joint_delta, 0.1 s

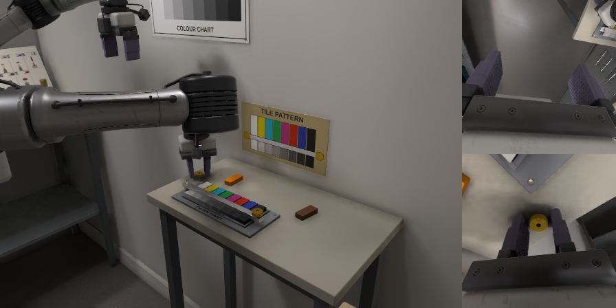R joints 92 43 -109 102 87 -73 2, 518 -216 19, 0 -1 -100, -85 53 0, 33. L joints 115 15 -87 95 115 -97 82, 449 -11 331, 0 0 -100, 0 -100 0, 94. Torso joints 455. Base. Camera -92 -922 464, 67 63 -39, 68 -73 -3

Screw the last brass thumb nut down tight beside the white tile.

R498498493498496508501500
